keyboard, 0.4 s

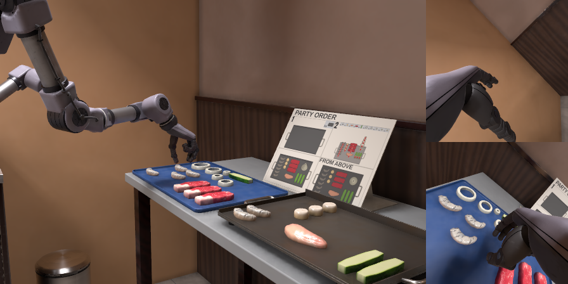R -107 320 1466, 0 100 0, 86 0 52, 36, tips 15 21 124, 23 72 125, 5 72 125, -11 40 66, -27 37 59. L -580 173 1687, -1 88 48, -29 45 -84, 96, tips 15 12 123, 26 -105 124, 5 -106 125, -16 -106 122, -40 -102 103. Base. Camera 1261, 0 17 98, 100 0 0

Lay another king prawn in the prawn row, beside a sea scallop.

R> a20 f40 w37
